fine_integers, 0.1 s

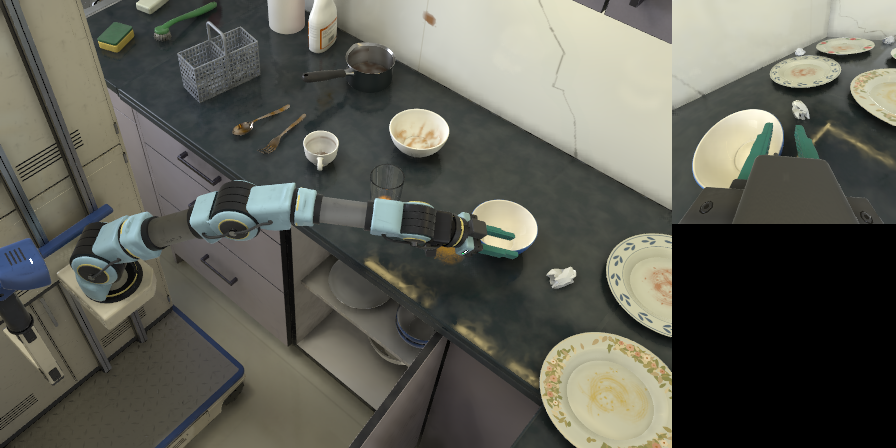R 719 -850 975, 68 -57 -46, -71 -68 -21, 32. Camera -204 -1146 2133, 48 41 -78, 67 -75 2
71859,-85005,97535,22290,-11220,14792,3200

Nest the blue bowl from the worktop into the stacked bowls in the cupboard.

72130,-85055,97316,22264,-11211,14814,3200
